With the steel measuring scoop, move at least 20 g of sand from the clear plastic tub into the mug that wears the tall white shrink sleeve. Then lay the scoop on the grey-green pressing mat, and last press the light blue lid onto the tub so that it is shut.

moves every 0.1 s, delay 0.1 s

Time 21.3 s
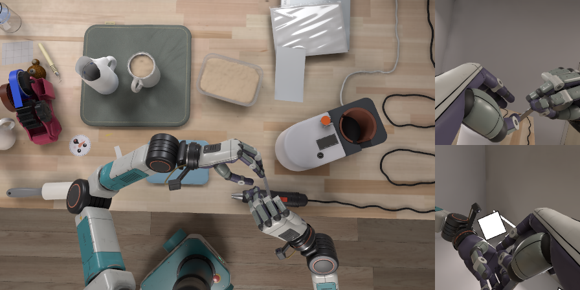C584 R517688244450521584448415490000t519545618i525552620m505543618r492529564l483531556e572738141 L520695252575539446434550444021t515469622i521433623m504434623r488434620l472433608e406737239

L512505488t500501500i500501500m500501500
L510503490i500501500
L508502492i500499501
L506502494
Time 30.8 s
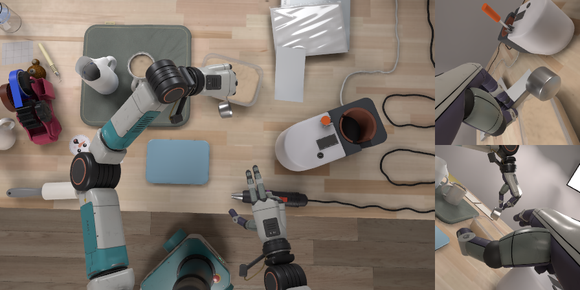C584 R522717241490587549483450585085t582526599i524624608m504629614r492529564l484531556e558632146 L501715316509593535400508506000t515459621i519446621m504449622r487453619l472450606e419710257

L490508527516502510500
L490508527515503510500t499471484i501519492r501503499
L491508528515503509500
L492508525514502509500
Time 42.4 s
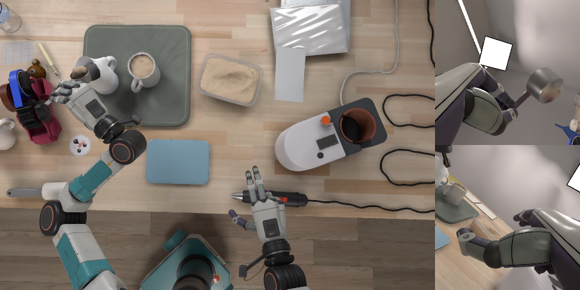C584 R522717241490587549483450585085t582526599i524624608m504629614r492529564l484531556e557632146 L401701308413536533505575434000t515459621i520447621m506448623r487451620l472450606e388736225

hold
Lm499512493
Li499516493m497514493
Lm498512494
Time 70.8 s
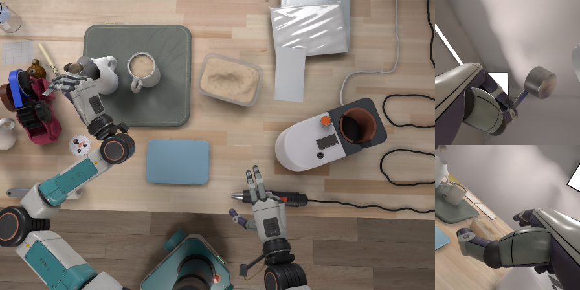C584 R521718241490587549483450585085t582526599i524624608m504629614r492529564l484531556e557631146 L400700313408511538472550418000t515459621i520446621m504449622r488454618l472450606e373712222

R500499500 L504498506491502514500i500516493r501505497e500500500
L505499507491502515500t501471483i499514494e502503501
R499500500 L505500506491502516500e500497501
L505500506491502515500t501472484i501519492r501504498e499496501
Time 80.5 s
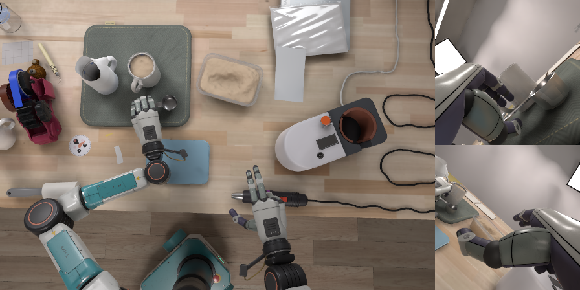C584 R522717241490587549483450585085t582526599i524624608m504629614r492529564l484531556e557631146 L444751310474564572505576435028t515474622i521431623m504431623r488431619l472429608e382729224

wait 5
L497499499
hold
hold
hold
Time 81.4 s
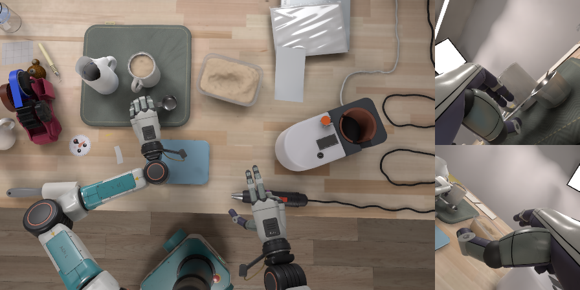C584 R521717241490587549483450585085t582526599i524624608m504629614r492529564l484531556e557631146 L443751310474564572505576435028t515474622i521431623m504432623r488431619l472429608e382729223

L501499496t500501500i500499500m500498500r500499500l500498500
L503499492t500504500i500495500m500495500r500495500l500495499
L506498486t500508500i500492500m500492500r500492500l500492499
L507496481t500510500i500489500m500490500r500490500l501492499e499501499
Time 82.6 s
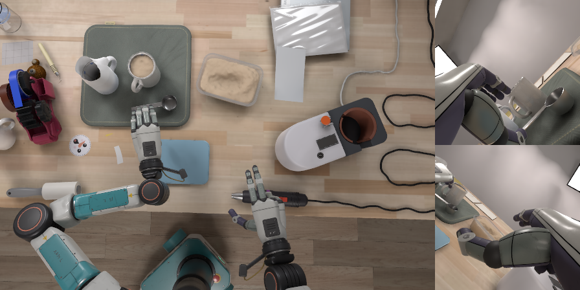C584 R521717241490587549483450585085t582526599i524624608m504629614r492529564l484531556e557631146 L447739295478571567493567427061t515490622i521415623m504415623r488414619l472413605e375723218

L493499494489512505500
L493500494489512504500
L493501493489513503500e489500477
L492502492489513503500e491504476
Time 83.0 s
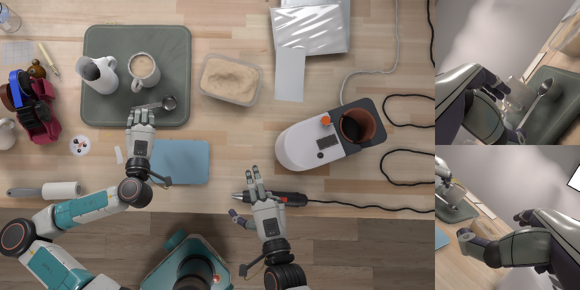C584 R521717241490587549483450585085t582526599i524624608m504629614r492529564l484531556e557631146 L445739293483579559476555420061t515490622i521415623m504415623r488414619l472413605e370722211

L491503492490514502500e493506475
L491505492490514500500e493505475
L491506492491515499500e494504476
L492507492492516498500e494502477
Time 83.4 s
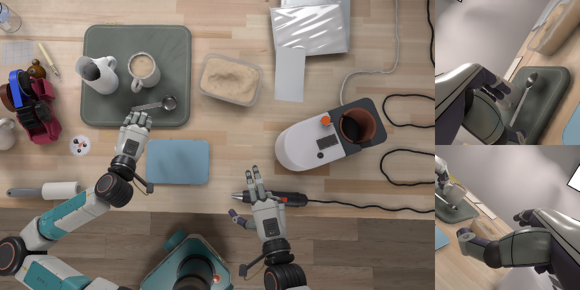C584 R521717241490587549483450585085t582526599i524624608m504629614r492529564l484531556e557631146 L442741289492587548458541419061t515490622i521415623m504415623r488414619l472413605e367724201

L491508492494515498500e495500479
L492508492495514497500e495499481
L494506493496511497500e497499487
L496504496498507498500e499500492
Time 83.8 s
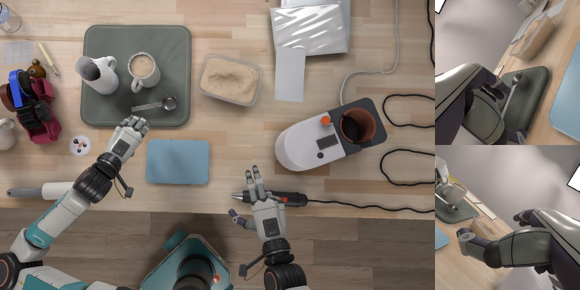C584 R521717241490587549483450585085t582526599i524624608m504629614r492529564l484531556e557631146 L438745285507592539440535428061t515491622i521415623m504415623r488414619l472413605e364724190

Le500501497
L499500499500501500500
hold
hold
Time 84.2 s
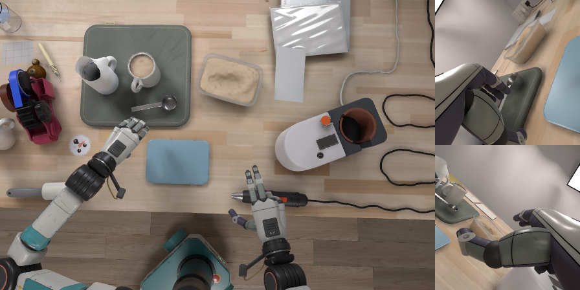C584 R522718241490587549483450585085t582526599i524624608m504629614r492529564l484531556e557631146 L438745284509592538437535431061t515490622i521415623m504415623r488414619l472413605e364724189

R500499499 L500500499i500499500
Lt516492501i501490498m500495500r500499500
R502500500 L502500501t543470495i502472491m500479499r499490499l499497499
Lt554446479i504457480m500459492r497470494l496491496
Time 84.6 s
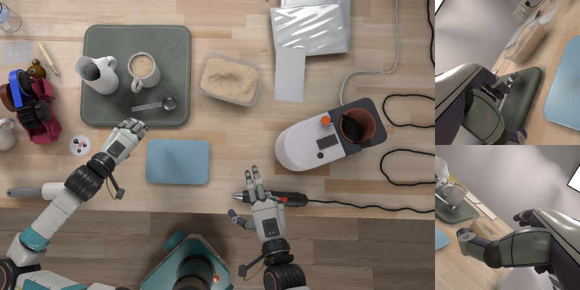C584 R521717241490587549483450585085t582526599i524624608m504629614r492529564l484531556e557631146 L437745284509592538437535431061t523487623i521409622m504412623r488414619l472413605e364724189

Lt538429462i505457473m501451483r496454482l492479489
Lt501429454m501457476r496461481l490471479
Lr498477484l492478482
R499500500 Lt485478484i500499499m500493494r499491492l496488488
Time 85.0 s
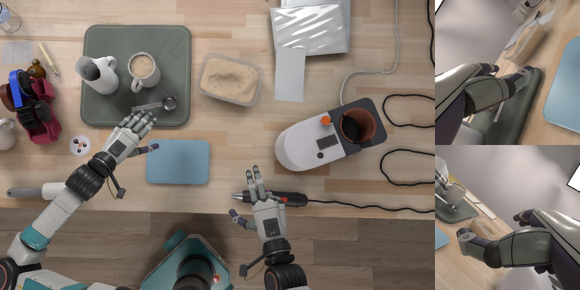C584 R522717241490587549483450585085t582526599i524624608m504629614r492529564l484531556e557631146 L438745284509592538437535431034t570409582i526363596m505358605r484368603l463388591e364724189

Lt495498500i497512511m500507506r499495495
Lt498515511i491538525m499534520r500516512l499502502
Lt489529514i492567525m500583512r503562519l503533519
Lt477541509i496574513m501595485r506592499l513569511
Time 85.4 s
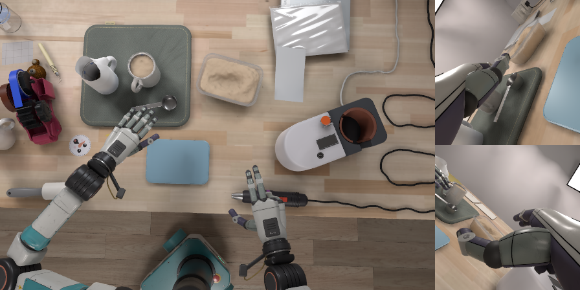C584 R521717241490587549483450585085t582526599i524624608m504629614r492529564l484531556e557631146 L437745284509592538437535431016t558401578i523375607m504364610r483365599l461382584e364724189

Lt468544496i499549502m502572472r507585473l518578487
Lt475531492i499522497r503548466l513556471
Lt486517494i499506499r501517479
Lt494506497m501504492r502505492l505504492
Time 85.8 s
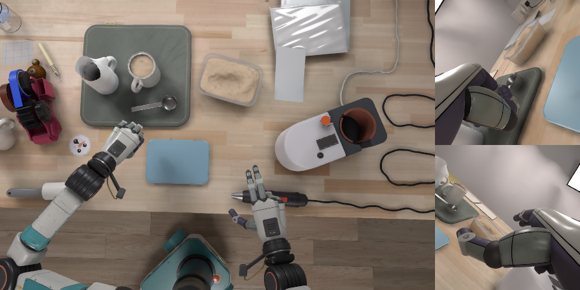C584 R521717241490587549483450585085t582526599i524624608m504629614r492529564l484531556e557631146 L437745284509592538437535431000t525451582i517445621m506460594r490465587l477465579e364724189

Lt497503499i501504499m500502497r501503492l502501495
Lt498502499i501505499m500502495e506513499
Le512525498
Lr500500499e515529498
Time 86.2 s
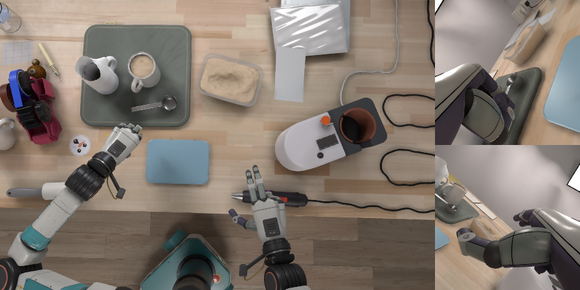C584 R521717241490587549483450585085t582526599i524624608m504629614r492529564l484531556e557631146 L437745284509592538437535431000t522454580i518448620m506463590r491468579l480467572e365726189

Le516528499
Le518528501
Le518526501
hold
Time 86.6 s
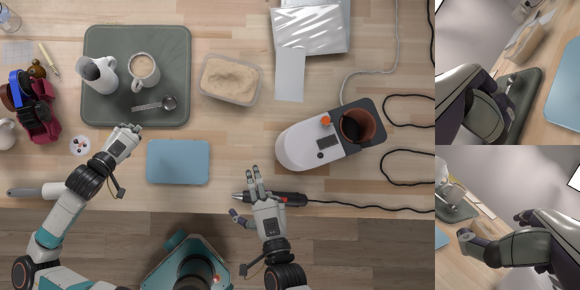C584 R522718242490587549483450585085t582526599i524624608m504629614r492529564l484531556e557631146 L438746284509592538437535431000t521455580i518450619m506463589r491469578l480468571e372739188

L500499499
L500500500
R500500500
hold
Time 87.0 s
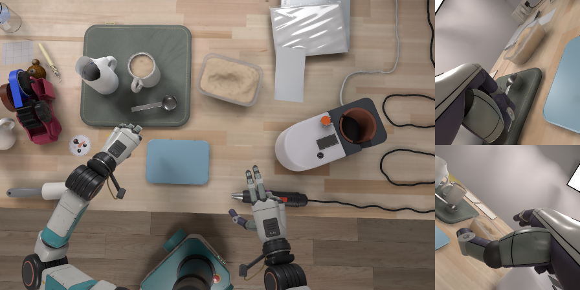C584 R521717241490587549483450585085t582526599i524624608m504629614r492529564l484531556e557631146 L438745284509592538437535431000t521455580i518450619m506463589r491469578l480468571e374742188

Rl500501500
Rt502508499i500502498m500501499r499500500
Rt504531492i501508494m500506496r499503518l500500502
Rt497555482i502512490m500511492r494534549l496508530
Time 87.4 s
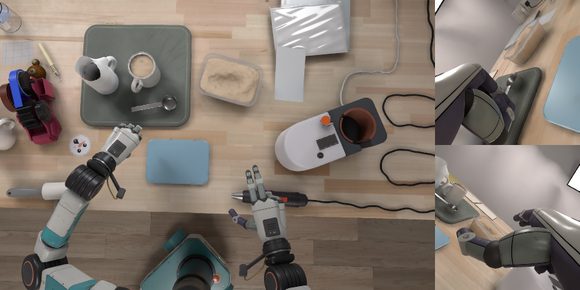C584 R521717241490587549483450585085t582527599i524624608m504630614r492529564l483531555e557632146 L437745284509592538437535431000t521455580i518450619m506463589r491469578l480468571e374742188

Rt477566477i503513488m500514489r492587545l485540547
Rt469551482i502508491m500514488r492602516l477580528
Rt475528490i501505494m500510490r495583481l480581500
Rt490508497i500503496l486550484
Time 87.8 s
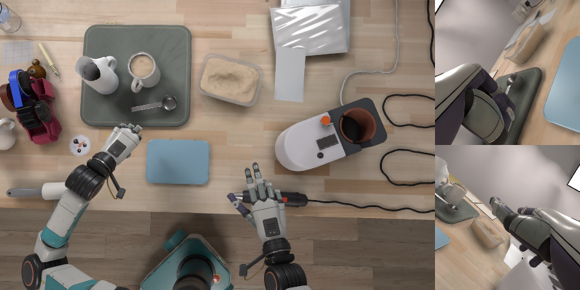C584 R521717241490587549483450585033t571593578i526638596m504644603r484602618l471566602e557632146 L437745284509592538437535431000t521455580i518450619m506463589r491469578l480468571e374742188

Rt498498502i497496505m500498502r500513487l496512492
Rt498486510i492468524m499472520r501487510l499497502
Rt489473514i490436530m500418520r503440524l504475514
Rt477462509i494421519m501402498r506408505l514437506
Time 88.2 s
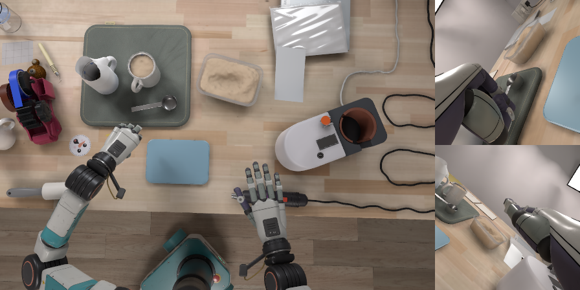C584 R521717241490587549483450585024t559598578i523632601m504643604r483638596l459613589e557632146 L437745284509592538437535431000t521455580i518450619m506463589r491469578l480468571e374742188

Rt466456496i498443505m502420475r508409471l519428487
Rt475468493l515445473
Ri501491498l510475474
Ri501496499m501497495r501496490l506495490
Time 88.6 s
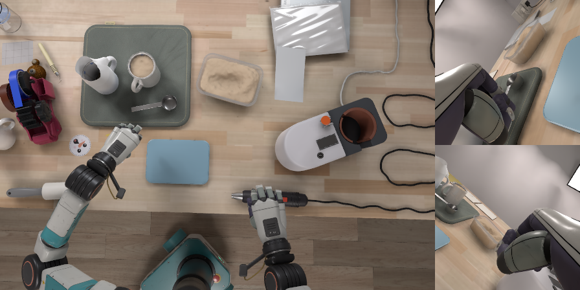C584 R521717241490587549483450585000t526550582i517555621m505540596r491533584l477536580e557632146 L437745284509592538437535431000t521455580i518450619m506463589r491469578l480468571e374742188

Rt496497498m501498497r500499496l503498494
R498500499500499500500i500496499m501497493
R493503498499497501500t498499499i500496499l501499498
R485507496497495502500l500500499
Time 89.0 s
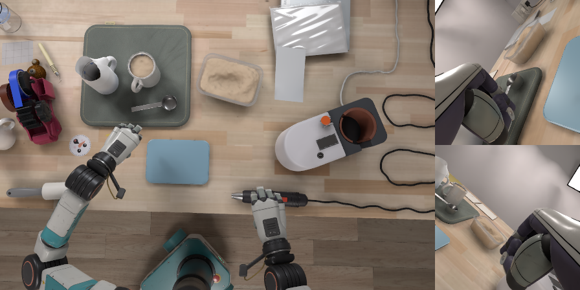C584 R521718241489587549482450585000t521545580i517551620m506538591r491532578l481532572e558632146 L438745284509592538437535431000t521455580i518450619m506463589r491469578l480468571e375742189

R477509494496491503500i500499500m500499497l500500499e504507506
R469512491495488504500e506511508
R464516488493485504500e508515510 L500500500
R461518485492483504500e509519511 L501500501
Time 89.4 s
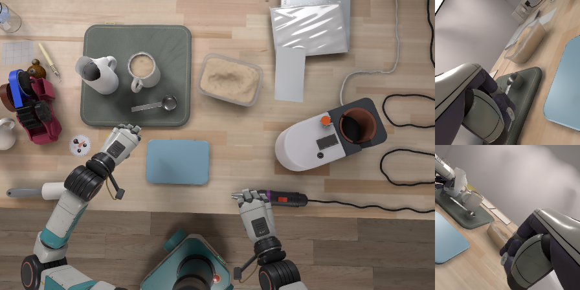C584 R509723238479589540471455585000t521545580i518550619m506538590r491532578l480532571e560637150 L437745284509592538437535431000t521455580i518450619m506463589r491469578l480468571e374742188

R459518481491482503500e511522512
R458518477491481503500e512525513
R459518475491479502500e512528513
R462519474491479500500 L500500499
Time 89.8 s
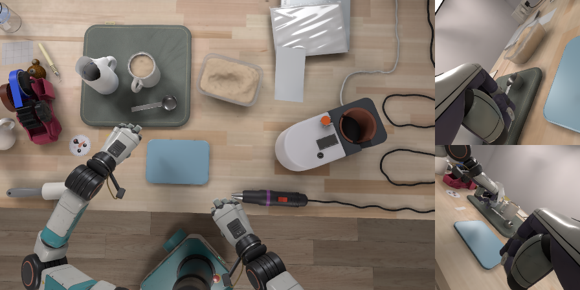C584 R493730230467592523453463580000t521545580i518550619m506538590r491532578l480532571e563644154 L437745284509592538437535431000t521455580i518450619m506463589r491469578l480468571e374742188

R466518475492481498500
R472516477494483496500e510535513
R477516481496485494500e510538512
R483515489499488492500e508542512
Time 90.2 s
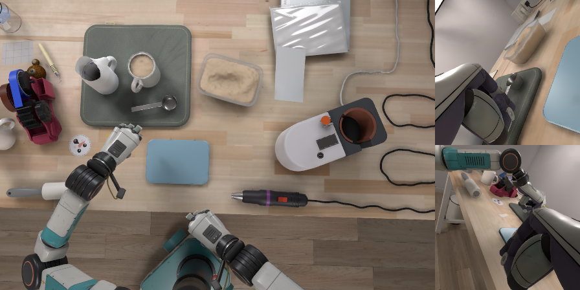C584 R478738218467594502430474567000t521545580i518550619m506538590r491532578l480532571e567658160 L438745284509592538437535431000t521455580i518450619m506463589r491469578l480468571e374742188

R489514497502492491500e508541509
R494511504504496491500e505540508
R497508512506500491500e502539507
R501505519507505491500e501540506 L500499500e502502501
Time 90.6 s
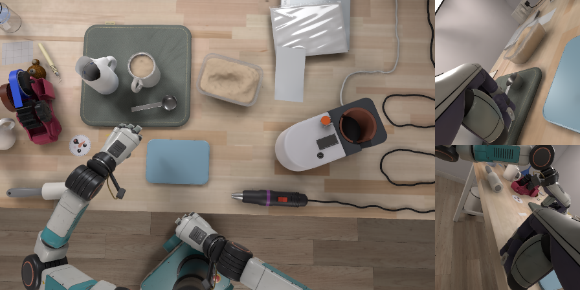C584 R473745217481598501419484557000t521545580i518550619m506538590r491532578l480532571e570680165 L437746284509592538437535431000t521455580i518450619m506463589r491469578l480468571e374742188

R505502525509510492500e500539504
R509498528510513494500e499538502
R512494530510515495500e499535500
R516493530510517496500e496534500
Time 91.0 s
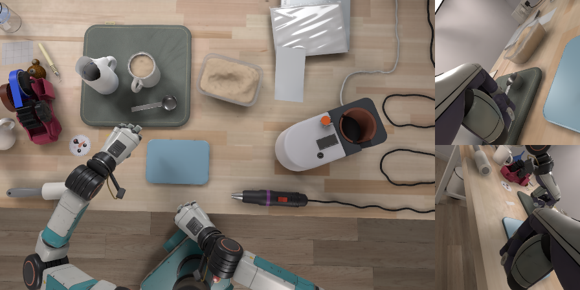C584 R475746227491599513426485565000t521545580i518550619m506538590r491532578l480532571e570693166 L437745284509592538437535431000t521455580i518450619m506463589r491469578l480468571e375743188

R518492529509518498500e495533499
R519491525509518499500e496528498
R519490521508518500500e496524498
R519491518507516501500e495521498
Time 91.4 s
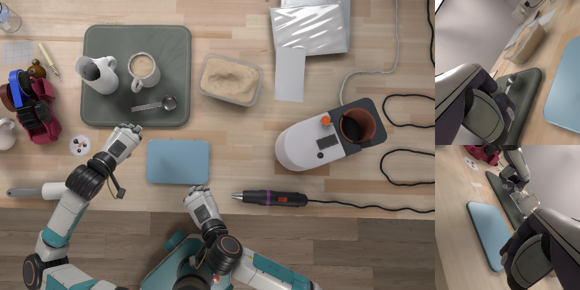C584 R484741241501596529448476582000t521545580i518550619m506538590r491532578l480532571e568709165 L437745284510592538437535431000t521455580i518450619m506463589r491469578l480468571e375743188

R517493515506514501500e495517498
R513494511504511500500e496513499
R510495507503508500500e497509500
R506497504502505500500e499506499
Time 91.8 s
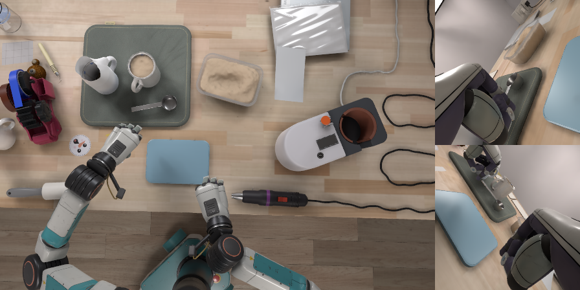C584 R491739247506594534464470588000t521545580i518550619m506538590r491532578l480532571e567714165 L437745284509592538437535431000t521455580i518450619m506463589r491469578l480468571e375742188

hold
R500500500
R500501499500500500500
R500500499
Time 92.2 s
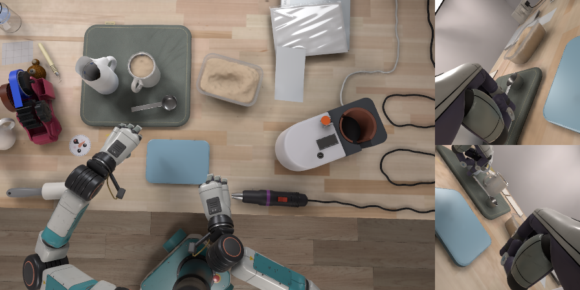C584 R493738248507593536468468589000t521545580i518550619m506538590r491532578l480532571e566715165 L437745284509592538437535431000t521455580i518450619m506463589r491469578l480468571e375742188

hold
hold
R500507500 L500504500
R500517500 L500510500
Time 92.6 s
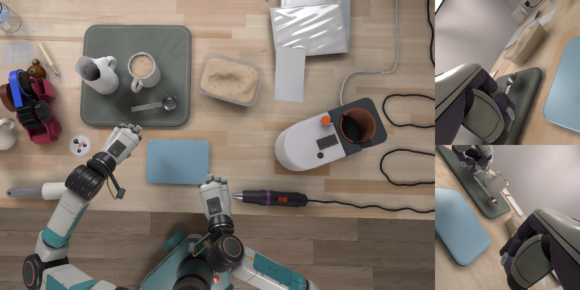C584 R493739248507593536468468589000t521545580i518550619m506538590r491532578l480532571e566716164 L437746284509592538437535431000t521455580i518450619m506463589r491469578l480468571e375743188

R500529500 L500516500
R500537500 L500521500
R500538500e497521492 L500524499
R500533500e497517493 L501524499
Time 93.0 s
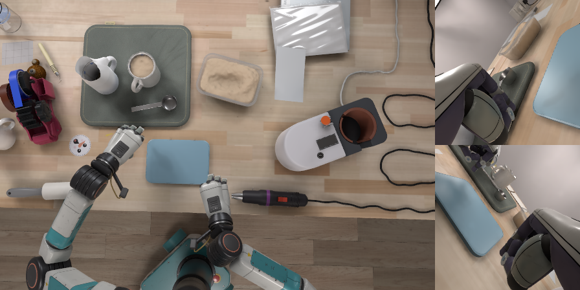C584 R493752248507593536468468589000t521545580i518550619m506538590r491532578l480532571e565723162 L438754284509592538437535431000t521455580i518450619m506463589r491469578l480468571e376745186

R498524500e496513495 L501519498
R497516501e496509498 L502514498
R496508502 L503508497
R495502502 L503503496
